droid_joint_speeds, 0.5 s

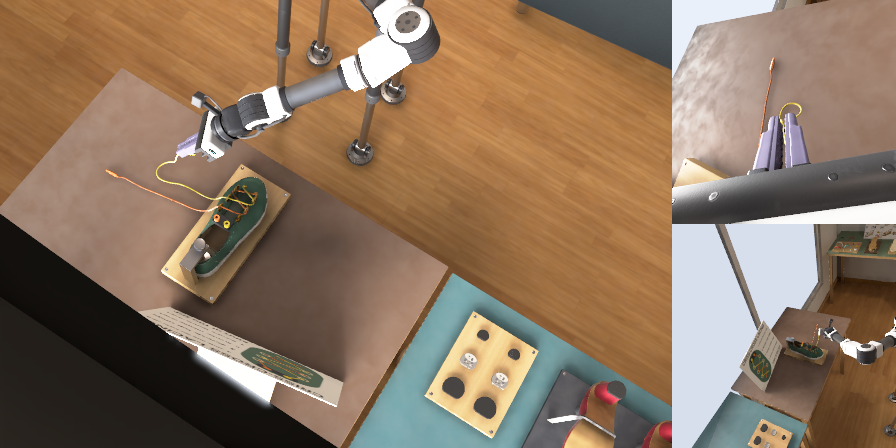R joints -65 108 108 119 69 19 34, 757 -59 100, 43 -60 -67, -89 -38 -23, 5. Torso joints 630. Base. Camera 1322 504 1699, -34 -10 -93, -48 87 8

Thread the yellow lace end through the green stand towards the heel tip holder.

[-0.20, -0.63, -0.61, -0.62, -0.46, 1.16, 1.65, 1.00, 0.000, 0.000, 0.000, 0.000]
